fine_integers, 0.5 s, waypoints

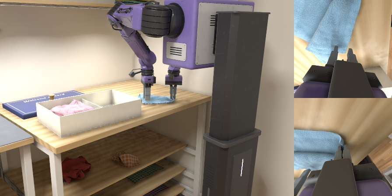R 442 -179 25, 0 0 -100, -63 -77 0, 7. L 471 -13 40, 0 1 -100, -91 40 0, 32. Base. Camera -740 873 455, 78 -57 -27, -59 -81 1
44213,-17874,2472,-29555,10569,-10,706,47069,-1303,3974,-17110,26280,80,3216,0,0,0

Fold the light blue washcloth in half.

44202,-17880,2454,-29550,10563,-16,488,46965,-1212,3548,-17055,26195,-240,3517,-1,0,2
